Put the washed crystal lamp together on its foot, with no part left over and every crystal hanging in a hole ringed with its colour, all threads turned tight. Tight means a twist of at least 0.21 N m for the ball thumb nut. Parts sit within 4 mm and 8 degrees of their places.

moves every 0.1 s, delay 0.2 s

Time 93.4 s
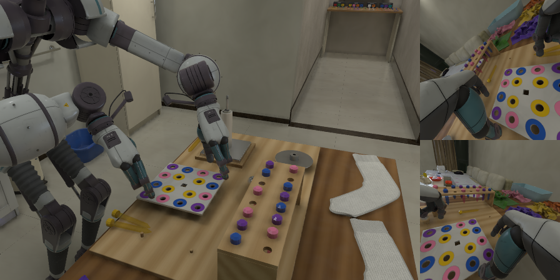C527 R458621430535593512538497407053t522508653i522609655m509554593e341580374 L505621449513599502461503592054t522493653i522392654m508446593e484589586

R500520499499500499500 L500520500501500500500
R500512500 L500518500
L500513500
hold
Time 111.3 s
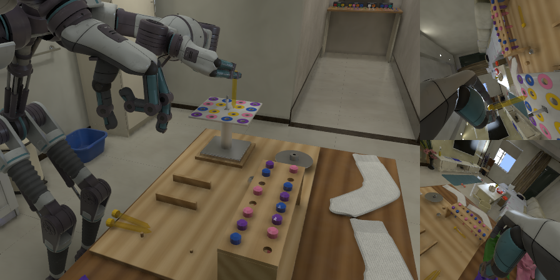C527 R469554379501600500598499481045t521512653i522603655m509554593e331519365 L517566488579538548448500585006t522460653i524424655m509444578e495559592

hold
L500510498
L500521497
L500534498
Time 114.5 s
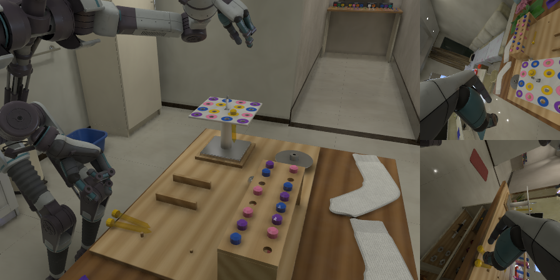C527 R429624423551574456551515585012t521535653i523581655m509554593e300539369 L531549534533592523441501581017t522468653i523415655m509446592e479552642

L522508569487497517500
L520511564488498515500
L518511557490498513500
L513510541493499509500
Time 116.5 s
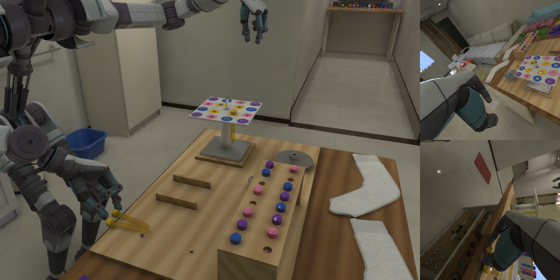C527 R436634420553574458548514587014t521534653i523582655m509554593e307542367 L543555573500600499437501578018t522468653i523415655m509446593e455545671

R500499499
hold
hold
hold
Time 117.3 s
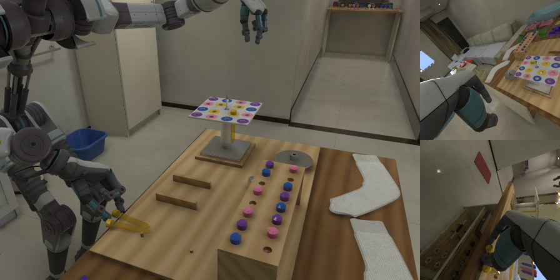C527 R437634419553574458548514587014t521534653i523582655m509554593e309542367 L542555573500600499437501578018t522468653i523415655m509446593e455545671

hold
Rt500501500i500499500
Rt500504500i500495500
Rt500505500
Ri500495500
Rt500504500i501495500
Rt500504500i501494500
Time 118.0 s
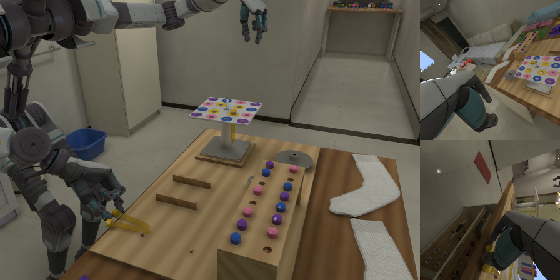C527 R437634419553574458548514587008t521537653i523578655m509554593e309542367 L542555573500600499437501578018t522468653i523415655m509446593e455545671

Rt501503499i501496499m500500499
Rt501507498i501493497m500500497
Rt501511497i501489496m500499496
R500493500t501511497m500500496
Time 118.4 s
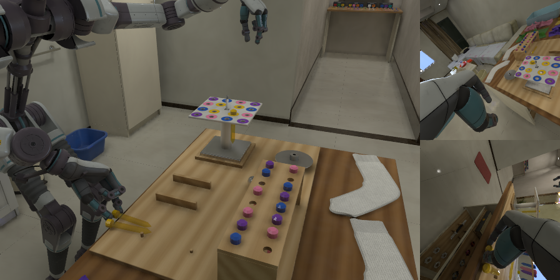C527 R437634419553574458548514587006t521538653i524576655m509554592e309542367 L542555573500600499437501578018t522468653i523415655m509446593e455545671

R501483501t501512497i502489497m500500496
R508469506503503504500m500500496
R516459515506507509500m500500496e526485495
R527453526510512513500e548480492
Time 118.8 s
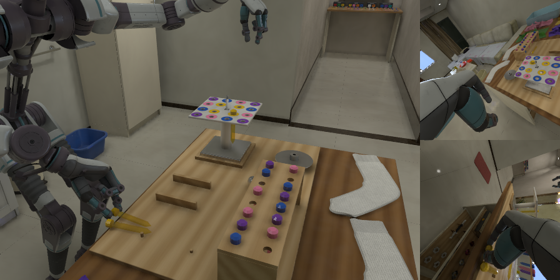C527 R437630419553574458548514586005t521539653i524575655m509554587e308540367 L542555573500600499437501578018t522468653i523415655m509446593e455545671

R534452534512515516500m500500496
R540453539515517518500
R540456539517518519500t502511497m500500496e576475501
R540458538519519518500e570475506 Le499499501
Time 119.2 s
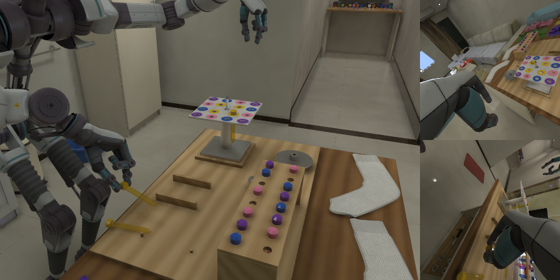C527 R447612430532587463560512579005t521539653i524575655m509554583e332532364 L542555573500600499437501578018t522468653i523415655m509446593e455545671

R539459537520519516500e562478510
R538461537521519514500m500502498e551484510
R537465535522519513500e545491511
R536467534523519512500e540494512
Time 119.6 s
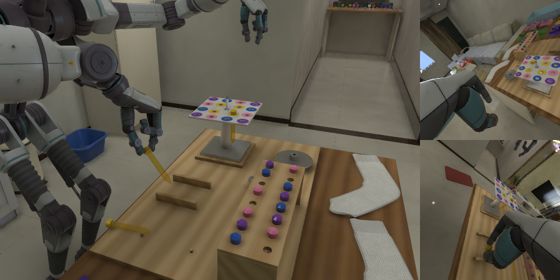C527 R462596446502599484576509564005t521539653i524575655m509554580e357523367 L543555573500600499437501578018t522468653i523415655m509446593e455545671

R537467534524519511500e533497510
R537466535524519509500e528499509
R536469537524519507500e526503509
R536468538525519505500e524506509
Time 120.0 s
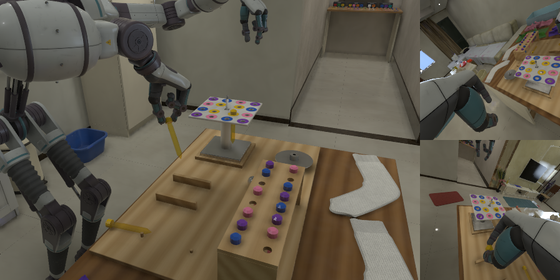C527 R476582462485597518589506544006t522539653i524575655m509556578e372521372 L543555573500600499437501578018t522468653i523415655m509446593e455545671

R537470539525519504500e523506509
R537473540525518503500e522506509
R537474541523517501500e525502512
R531484536519514499500e522504511
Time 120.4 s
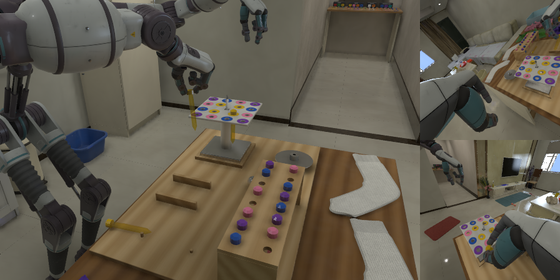C527 R491569479486584553598503521006t522539653i524575655m509556578e383523376 L542555573500600499437501578018t522468653i523415655m509446593e455545671

R525495529514511498500e519504510
R515507517509507498500e510505505
R506513507
R500514500
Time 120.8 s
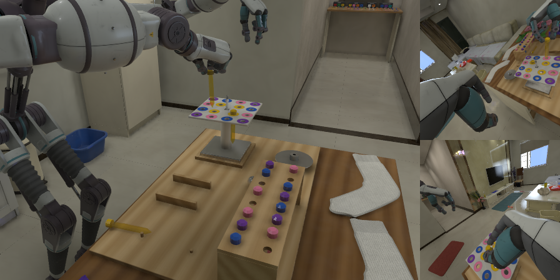C527 R503562492496570571600501505006t522539653i524575655m509556578e389524379 L543555573500600499437501578018t522468653i523415655m509446593e455545671

hold
hold
R499500500
hold
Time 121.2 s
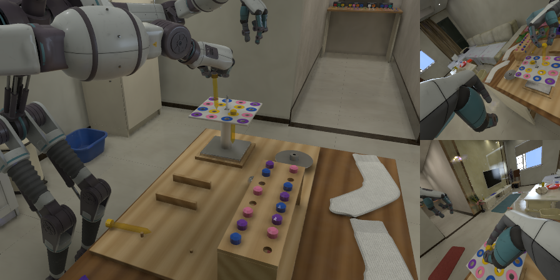C527 R504566494499567574600499503006t522539653i524575655m509556578e391526380 L542555573500600499437501578018t522468653i523415655m509446593e455545671

R500502500500500501500
R500505499499500502500
R500512499499500503500
R500522500
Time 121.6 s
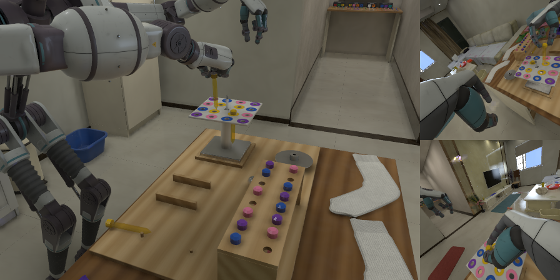C527 R504566494498567574600500503006t522539653i524575655m509556578e391526380 L542555573500600499437501578018t522468653i523415655m509446593e455545671

R500532501e503513501
R500536500e503515501
R500537500e501516500
R500536500e502517501
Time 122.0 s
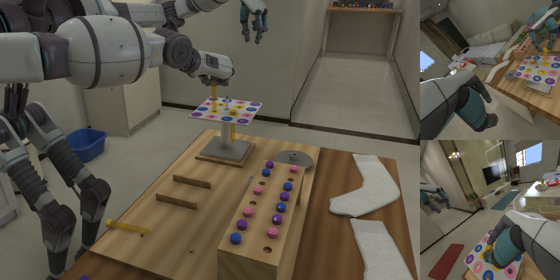C527 R504576494497568573600502503006t522539653i524575655m509556578e392530380 L542555573500600499437501578018t522468653i523415655m509446593e455545671

R500531500e503514502
R499526500e503512502
R500516500e501508501
R500507500e500503500
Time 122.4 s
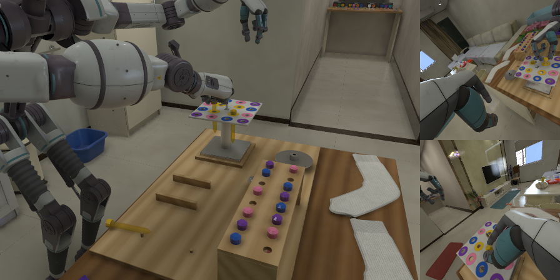C527 R504590494496568573600502503006t522539653i524575655m509556578e393536381 L542555573500600499437501578018t522468653i523415655m509446593e455545671

hold
hold
hold
Rt502510497i501491497
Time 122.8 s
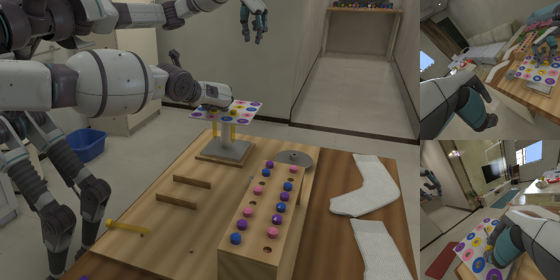C527 R504593494497568573600502502006t522539653i524575655m509556578e393537381 L542555573500600499437501578018t522468653i523415655m509446593e455545671

R500499500t501504499i500496499
Rt500499500i500501500
R500497500
R500491500t500499500
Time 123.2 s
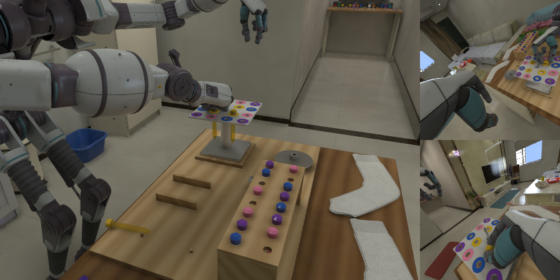C527 R504592494497568573600502502007t522539653i524576655m509556578e393537381 L542555573500600499437501578018t522468653i523415655m509446593e455545671

R499484499t500499500i500501500
R495480495500503500500t500498500i500502500
R489481489499506500500t500494500i499507500m500499503e484479491
R479490478498511500500t500492500i499508500m500498508e470482484
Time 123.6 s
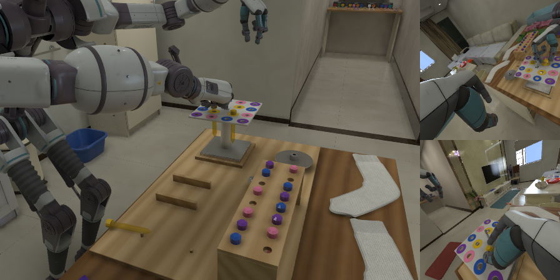C527 R504589494497568573600502502009t521537653i524577655m509556578e392536381 L543555573500600499437501578018t522468653i523415655m509446593e455545671

R471500470497516500500t500494500m500498509e459507480
R463510462497520501500m500499509e447531477
R459514457496525501500i499501500m500500507e441537478
R457517454496528501500m500500503e440532482
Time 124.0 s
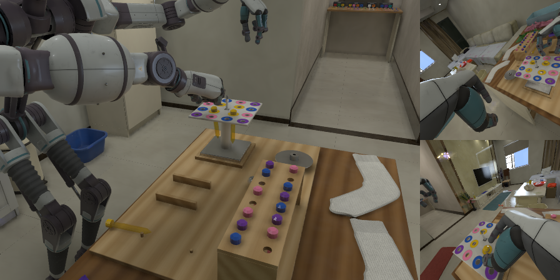C527 R495585484510570571599502485019t521530653i523585655m509554586e376536373 L542555574500600499437501578018t522468653i523415655m509446593e455545671

R456518456495530501500m500501503e448524488
R458519458495530503500e457519492
R459520459495530503500e465515495
R460522459496531504500e472514497
